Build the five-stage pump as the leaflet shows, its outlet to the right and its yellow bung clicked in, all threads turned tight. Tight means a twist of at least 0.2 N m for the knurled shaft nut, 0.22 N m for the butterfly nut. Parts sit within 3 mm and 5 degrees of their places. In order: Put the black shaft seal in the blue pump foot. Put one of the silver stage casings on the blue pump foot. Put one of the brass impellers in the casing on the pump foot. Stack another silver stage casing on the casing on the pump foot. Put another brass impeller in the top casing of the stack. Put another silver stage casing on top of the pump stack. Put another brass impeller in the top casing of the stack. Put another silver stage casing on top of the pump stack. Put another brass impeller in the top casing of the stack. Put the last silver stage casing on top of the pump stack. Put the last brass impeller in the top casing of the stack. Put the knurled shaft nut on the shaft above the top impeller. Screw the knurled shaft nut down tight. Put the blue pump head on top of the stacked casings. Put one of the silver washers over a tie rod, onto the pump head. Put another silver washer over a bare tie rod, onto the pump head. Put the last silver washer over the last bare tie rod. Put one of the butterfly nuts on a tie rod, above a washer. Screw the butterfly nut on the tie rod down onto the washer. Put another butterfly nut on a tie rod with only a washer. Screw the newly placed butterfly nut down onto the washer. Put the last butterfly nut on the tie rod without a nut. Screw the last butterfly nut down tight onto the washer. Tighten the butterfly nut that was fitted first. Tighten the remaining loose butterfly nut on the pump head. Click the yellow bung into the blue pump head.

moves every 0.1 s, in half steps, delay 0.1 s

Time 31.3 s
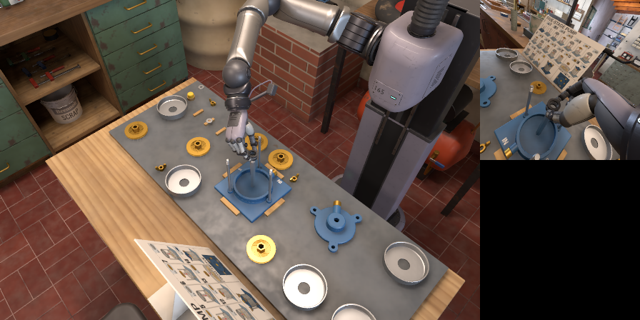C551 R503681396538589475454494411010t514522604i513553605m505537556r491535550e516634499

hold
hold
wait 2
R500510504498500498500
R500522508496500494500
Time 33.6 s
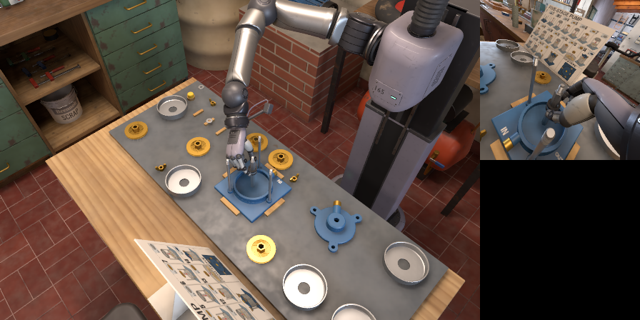C551 R502700397541587472454493411010t514522604i513553605m505537556r491535550e514641499

R502586500
R502562500
R502536500
Rt499504500m500500501r500500501
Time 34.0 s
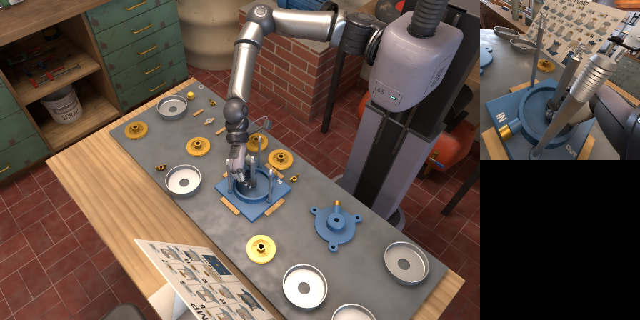C551 R502714397541587472454493411010t514522604i513553605m505537556r491535550e513649496

hold
hold
hold
Rt498503499
Rt499501500i500499500
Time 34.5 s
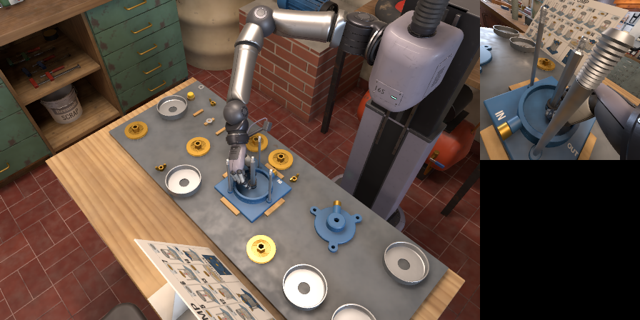C551 R502714397541587472454493411010t515522605i513553605m505537557r491535551e513649495

Rt500499500i500501500
Rt500498500i500502500
Rt500496500i500503500
Rt499494500i500504500
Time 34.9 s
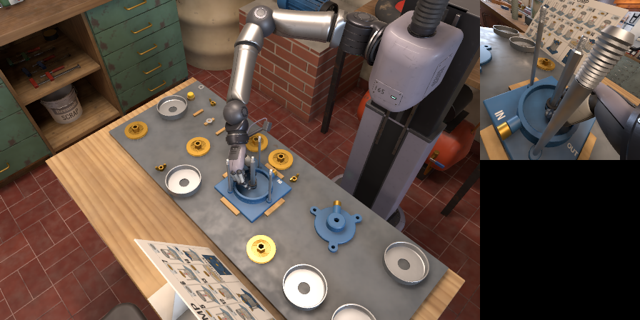C551 R502714397541587472454493411011t516522604i513554606m505537557r491535551e513649495

Rt498492500i500507500m500500502r500499502
Rt497491501r500499503
Rt496491501i500503500r500499503
Rt495492501m500500503r500500502
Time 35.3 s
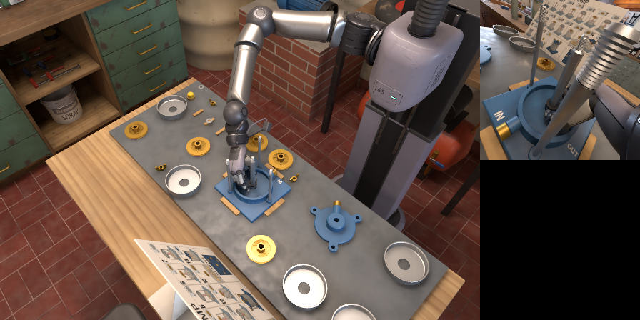C551 R502714397541587472454493411017t516519604i513561606m505537559r491534553e513649495

Rt494492500r500500502
hold
Rt494493500m500500501
Rt494493500
Rt493494500
hold
Rt493494500
R504502502t493494500
R504482502t493494500
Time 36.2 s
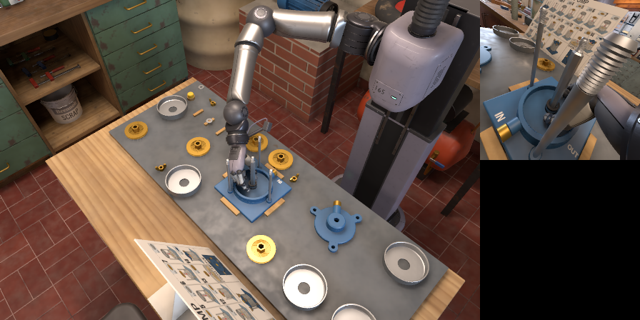C551 R502714397541587472454493412022t514515604i513562606m506537562r491534556e513649495

R502456502t493495500
R502420500
R502390498t503505501
R504372498t505506500
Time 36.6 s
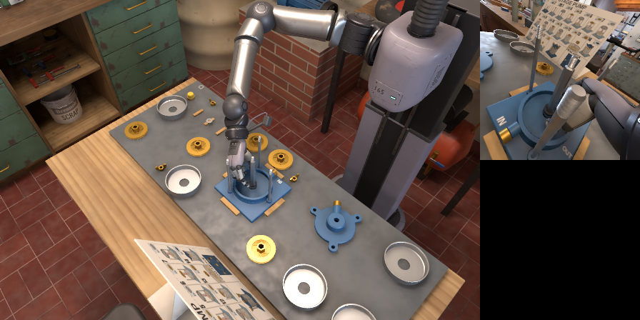C551 R502707397541587472454493411026t507510604i513562606m506537562r491534556e513646497

R504370498t505506500
R504386498
R502408500e508476512
R502440500
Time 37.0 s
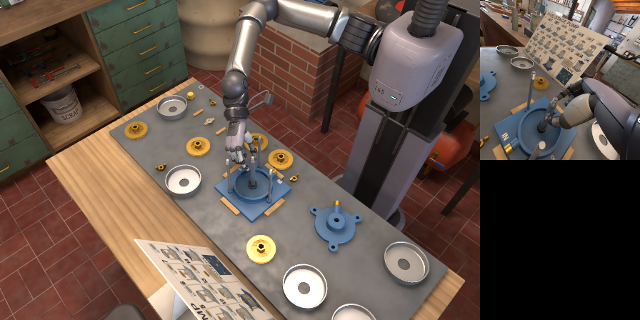C551 R502688397541587472454493411020t512516605i513562606m506537562r491534556e515638500

hold
hold
hold
hold
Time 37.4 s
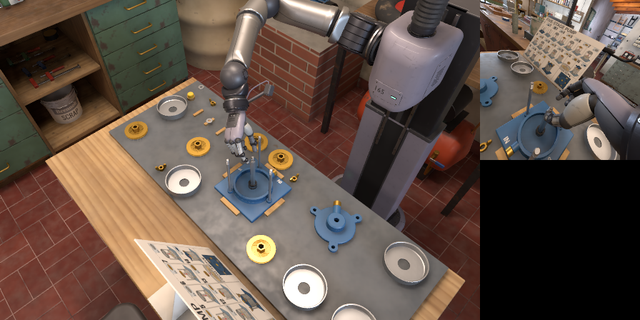C551 R502682397541587472454493411020t512516605i513562606m506537562r491534556e516636500

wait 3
R502500498
hold
R502500498
hold
hold
Ri500502500m500500501
Rt500494501i500508501m499500508r500499504
Rt500484501i502518501m498511528r500501521
Rt500477499i503522499m497535540r498523542
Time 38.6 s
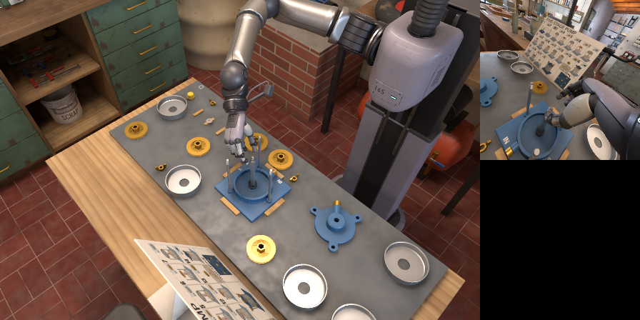C551 R502682397541587472454493411025t512514605i513567606m505536567r491533558e516637500

Rt500479497i502518497m498546533r498546542
Rt500487498i503511498m500541516r497554524
Rm501524502r500533505
Rm501511499r500517498
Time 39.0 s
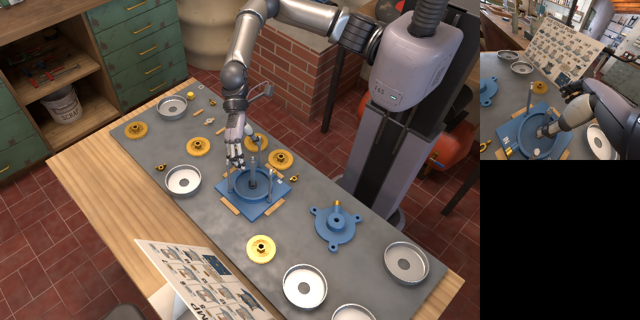C551 R502682397541587472454493411081t512490603i516589604m503583606r489580604e516637500

Ri501500500
R502486502500508502500t500512501i501493501m500492500r500493499
R500462506500520508500t500516501i500488501m500488500r500489500
R492442522500538514500i500490500m500488500r500489500
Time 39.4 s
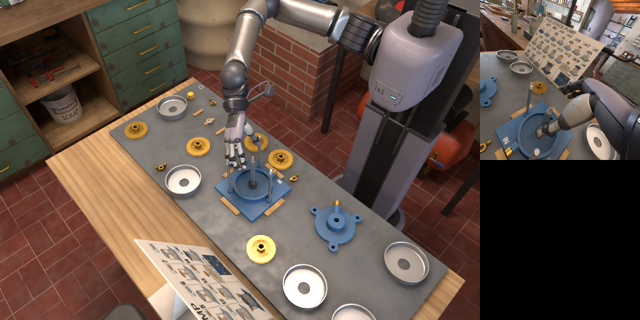C551 R502682397540587472453493412075t512496605i518583606m504584605r489583602e516636500

R482436542500556522500t500511500m500488500r500488500e534460558
R466452568502572526500t500512500i500494499m500488500r500488500e536482572
R450476588502580530500t500513500i500490500m500488500r500488500
R436504602504582530500t500512500i500489500m500488500r500488500
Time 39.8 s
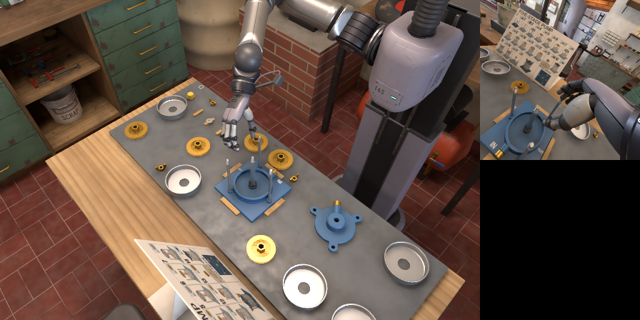C551 R496674406516592463426486434042t512514605i517571606m504567605r489567602e521631511

R430526608506578530500i500489500m500490500r500495500
R428542608508574528500t500503500i500495500m500495500r500494500
R428554608510570524500t500502500i500494500m500496500
R428560608514566522500i500497499m500499499
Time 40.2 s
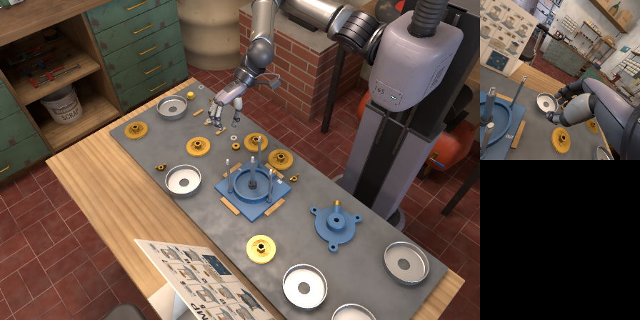C551 R484679423488593466409476467026t512521605i517561606m504558605r489559602e525640520

R428564608516566520500t501506498i500495499m500497499
R426568608518564518500t501502500i500498500m500499500
R426570608518564516500t501505499i500497500m500498500
R426570608520564516500t500504499i500497500
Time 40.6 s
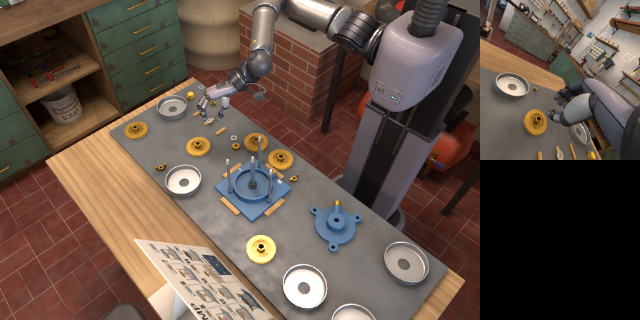C551 R474688438471593478405469494019t513524604i517557605m504556605r489557602e526644522

R426570608522564514500t500497500i501500500m500501500
R426568606522564512500i500501500
R426566604522562512500
R432560596522556510500
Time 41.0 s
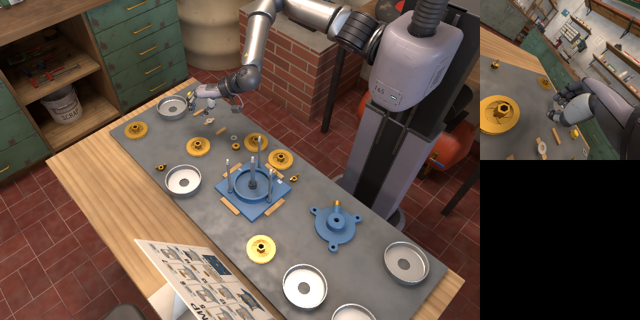C551 R460700458460592503412460525021t513522604i518556605m504557605r489557602e522642517

R442550582518548508500
R460536558514536504500
R478520534
hold
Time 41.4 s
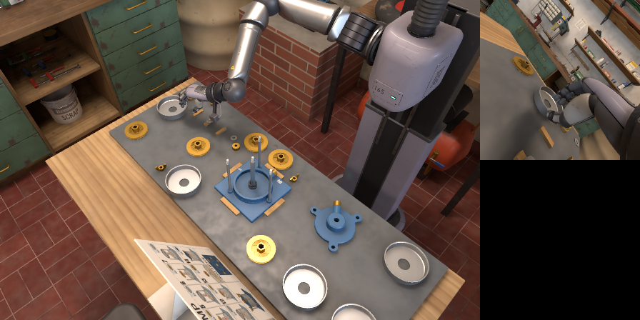C551 R452707469459589519420455540022t513522604i517556605m504557605r489557602e519640511

hold
hold
hold
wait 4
R488512508
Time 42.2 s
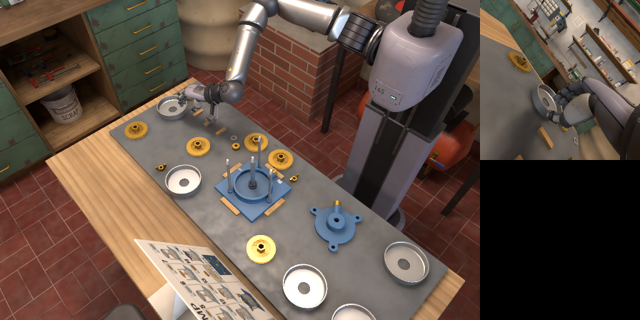C551 R452707470460589521421455541022t513522604i517556605m504557605r489557602e518640509

R476524516
R472534520
R478538516
R488538510
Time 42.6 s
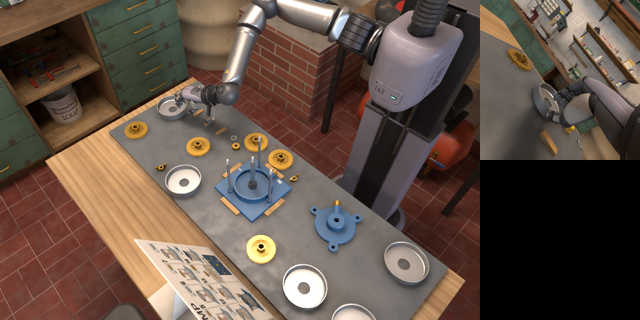C551 R448711472460589521421455541022t513522604i517556605m504557605r489557602e518641508

R494536506
R498524502
hold
hold
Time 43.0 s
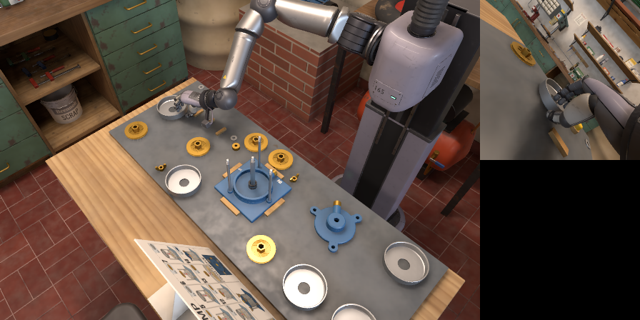C551 R447717473460589521421455541022t513522604i517556605m504557605r489557602e516642505

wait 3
Rt500500501
hold
hold
R500498500t499500500
hold
hold
Rt500505500i500496500m500496500r500494500
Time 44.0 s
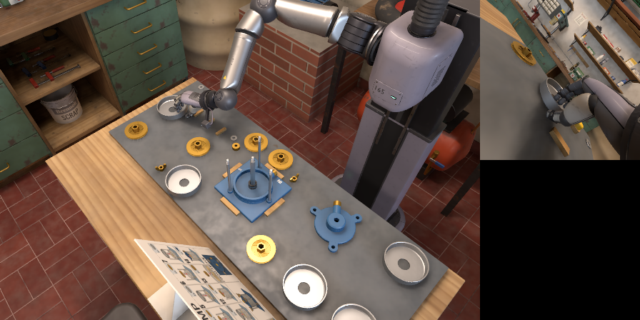C551 R447717473460589521421455541021t512522605i517556605m504557605r489557602e516643505

hold
Rt500505500i500496500m500496500r500494500
Rt500505500i500496500m500495500r500494500
Rt500505500i500496500r500494500
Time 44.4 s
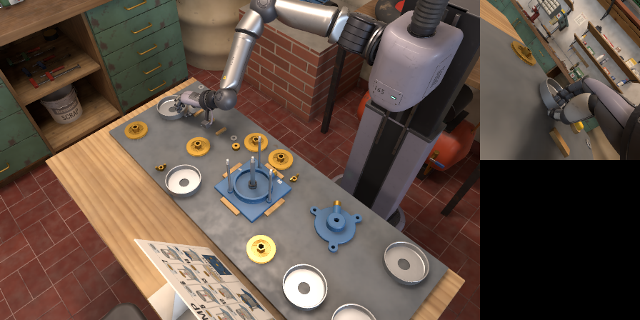C551 R447717473460589521421455541013t512527605i517553605m504553605r489552602e516643505

Rt500505500i500496500m500495500r500494500
Rt500505500i500495500m500495500r500494499
Rt500501500i500495500m500495500r501499499
Ri500495500m500495500
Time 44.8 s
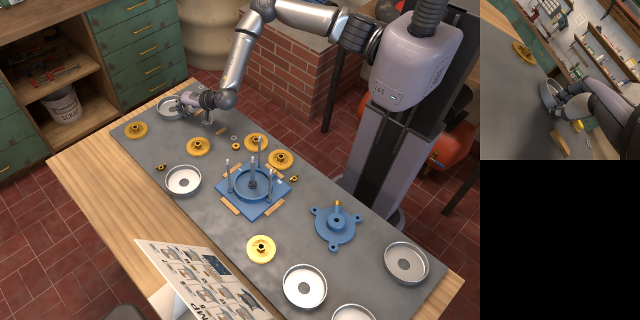C551 R446717473460589521421455541004t512531605i517548605m504547605r489547603e516643505

Rt501509497i500496498m500499499r501496499
Rt503524490i499489495m500496497r500496498
Rt504530485i499486493m500494496r500495498
Rt503528486r501494497
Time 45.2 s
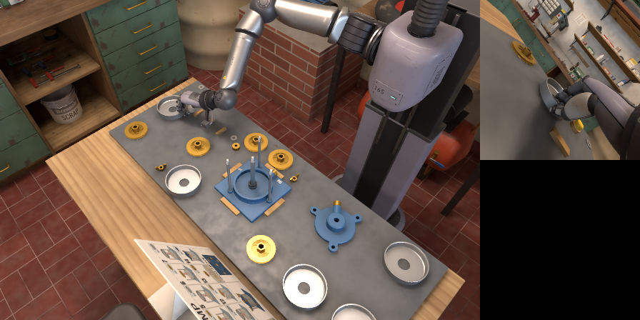C551 R447717473460589521421455541000t513534604i517546605m503544604r489547603e516643505

Rt503529484i500483492m501493496
Rt504531482i499481490m501492495r501493497
Rt505534479i500479489m501491495
Rt504533479i500479488
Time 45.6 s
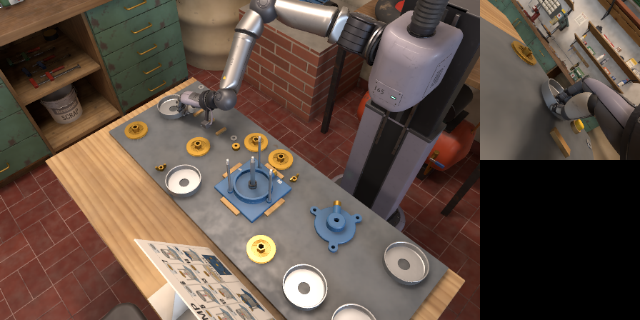C551 R446717473460589521421455541000t514535604i517546605m504544604r489546602e516643505

Rt501527485i499483491m500493496r501495498
Rt500524488i499484492m499494497r501496498
hold
Rt500524488
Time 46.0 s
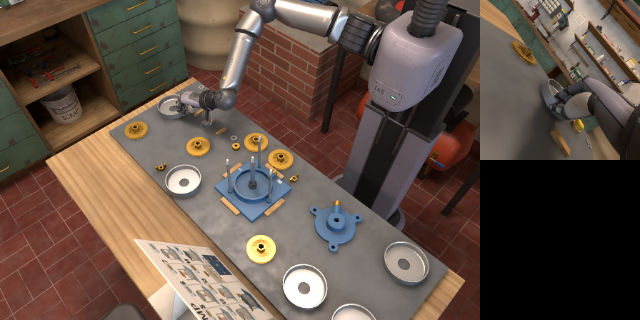C551 R446717473460589521421455541000t515535604i519546605m504544604r490545602e516643505

R504494498
hold
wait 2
R504478500
R506462496t498525487m500495497
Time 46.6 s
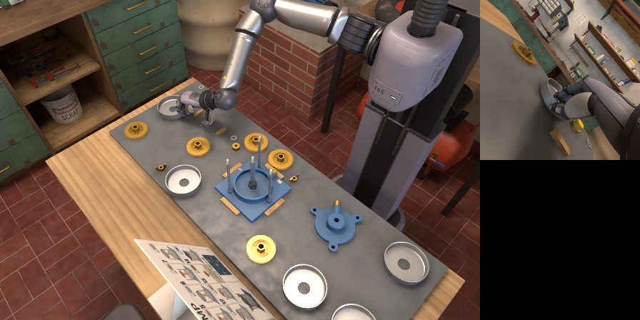C551 R447717473460589521421455541000t515535604i520546605m504543604r490546602e516642505

R518448484502496502500e512496528
R534442466502490502500t498526486i497483492e512494526
R556434442502484502500t499529483i496481490m500493496
R572428422500480502500t500532481i497479489m500492496r501495498
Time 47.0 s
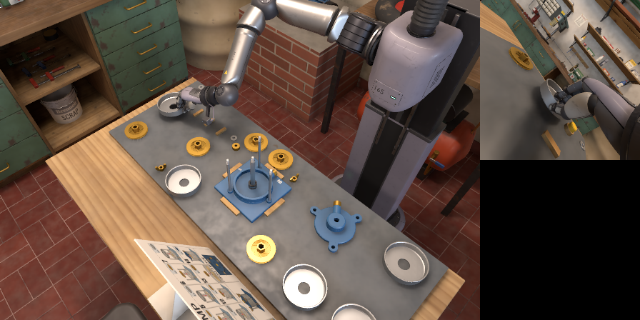C551 R448711471460589520420455540000t515535604i519546605m504544604r490546602e518642509

R584426408500478502500t500533480i499477487m501491495
R590430404500478500500t500532480r501495498
R594432402502478500500
R594434402502478500500
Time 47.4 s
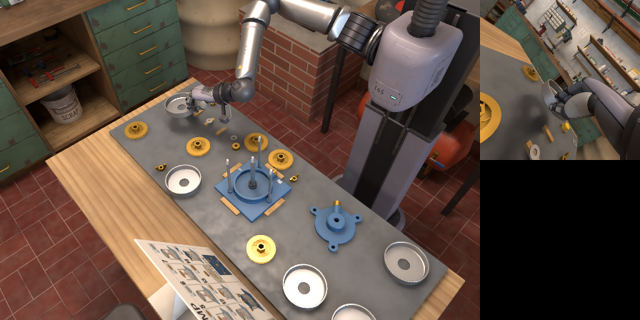C551 R460700458458589515416455531000t515536604i518546605m506544604r490546602e519638509

R594434400502478502500t499532480m498492495r500495498
R596436400502478502500
R596436400500478502500e496454436
R596436400500478500500e498458430
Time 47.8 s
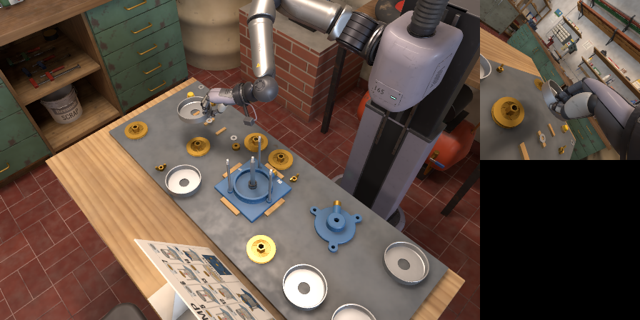C551 R474690443456589511413455521000t516536604i518546605m506544604r490545602e518631502

R594436400500478500500
R594438400500478500500
R596438400500478502500t498532480r501495498
R596440398502478502500
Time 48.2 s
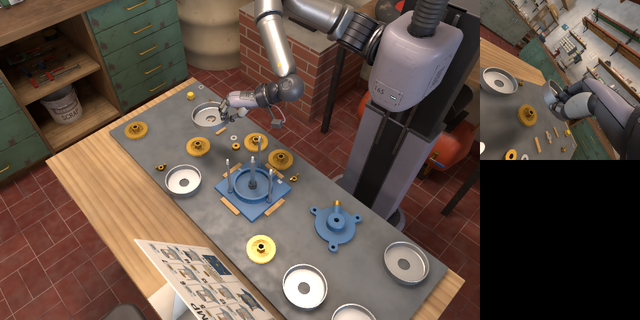C551 R488681427455589505411455510000t516536604i517546605m506544604r490545602e518624491

R598444398502476502500
R598452396500476500500e534448406
R598468398500474500500
R594486404500472500500t497531480i498477487
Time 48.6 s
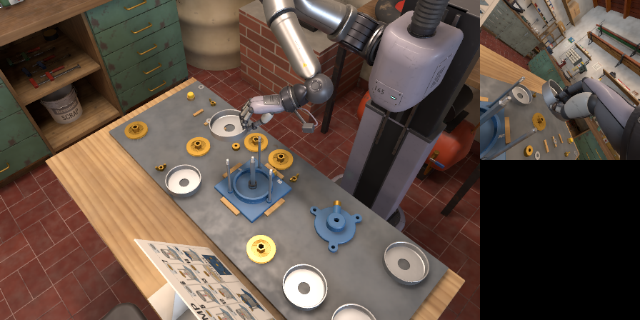C551 R503672410455589500411455499000t515536604i517546605m506544604r490545602e521616477

R574514426500474500500
R550534450500478500500
R526532474
R512520490500492502500
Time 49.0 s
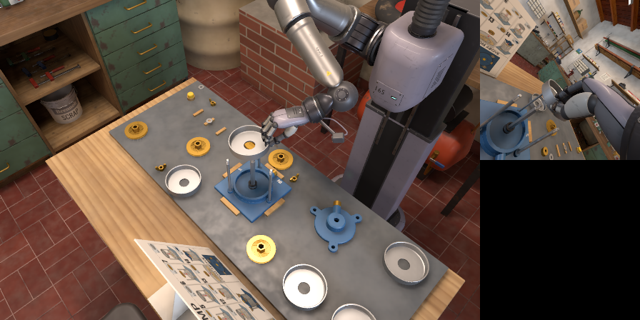C551 R515673397456589494412455487000t516536604i518546605m506544604r490545602e525612465

hold
Rt496531481r500494497
hold
hold
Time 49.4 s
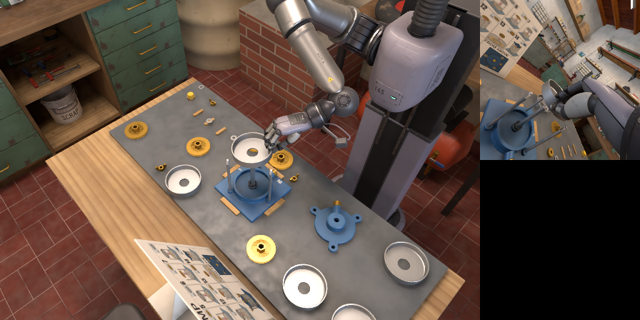C551 R516676396456589492412455484000t515536604i518546605m506544604r490545602e525613463

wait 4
Rt495531481
R504498500
hold
hold
hold
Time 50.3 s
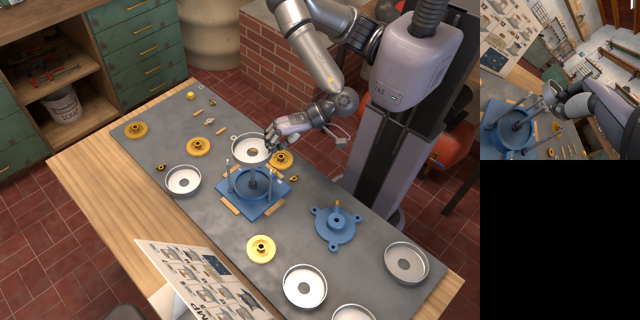C551 R516676396456589492412455484000t515536604i518546605m506544604r489545602e525613463

R506516498504500502500
R508538496508500500500t494531481
R508568496e494532460
R506588496e490546454
R504604500502500502500e488558452
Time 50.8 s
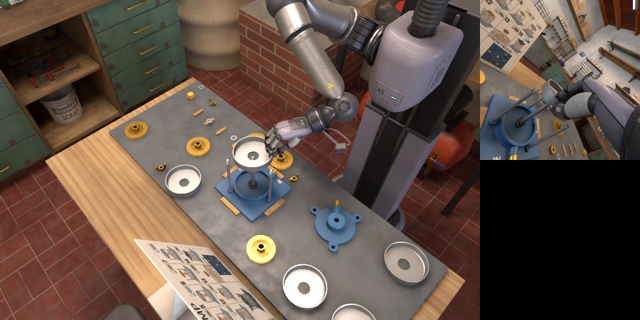C551 R517681396456590495412456482000t515536604i518546605m506544604r489545602e525615460

R502610502
R502602502
R504588500
R504568500
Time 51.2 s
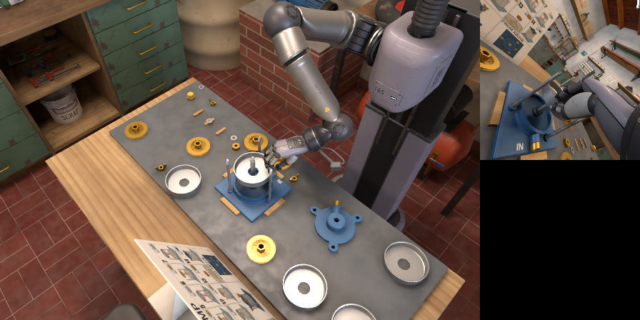C551 R517700395456590495412456482000t515536604i518546605m506544604r489545602e523627450

R504550500
R504530500
R502516502t493531481
R500506500
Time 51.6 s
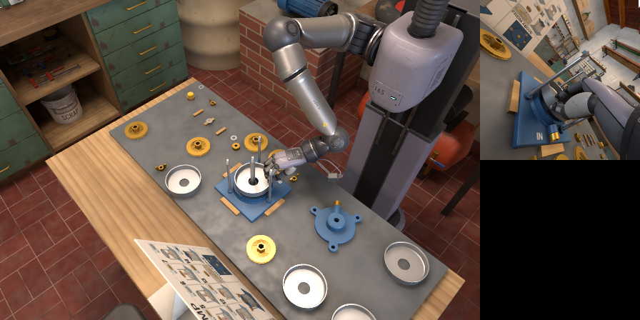C551 R517708395456590495412456482000t515536604i518546605m506544604r489545602e523630448

R500504500500500504500
R502504500500500508500
R504506500498500512500
R506504500
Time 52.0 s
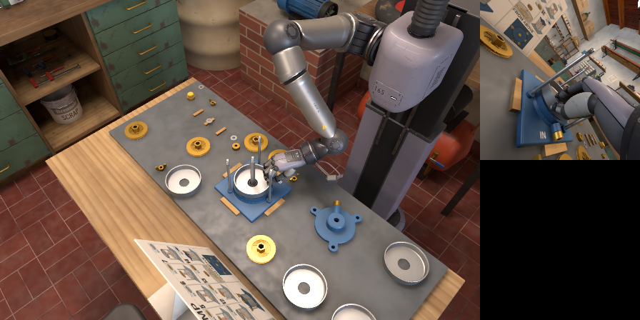C551 R516710395455589495413455482000t514536604i518546605m506544604r489545602e523631447

hold
hold
hold
R504502500t497523488i498482491m499493497r501495498
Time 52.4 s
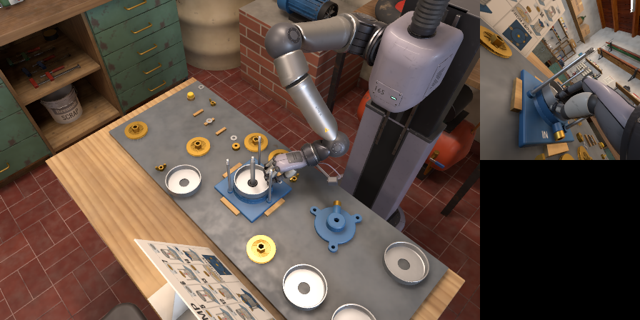C551 R517710395451587494414451483000t514536604i518546605m506544604r489545602e524632445

Rt497508497i500493498m499498499r500498499
Rt500499500i500501500m500501500r500501500
Rt499498500i499502500m501502500r500502500
R502502500t499497500i499502500m501503500r500503500
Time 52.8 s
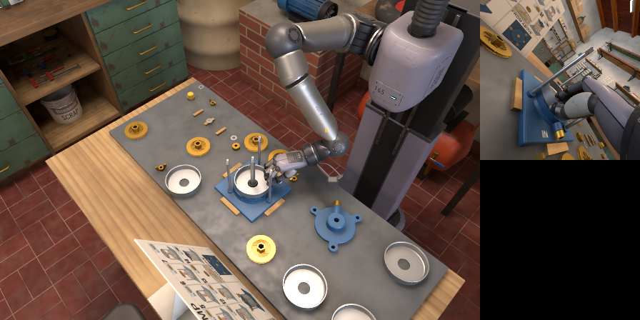C551 R517710395451587494415451483000t516535604i518548606m505545605r489547603e524632445

Rt498495500i500503499m501504499r500504499
Rt497490500i500506499m500508500r500507499
Rt497488501i500506499m499506500
Rt497488501i500503500r500503500
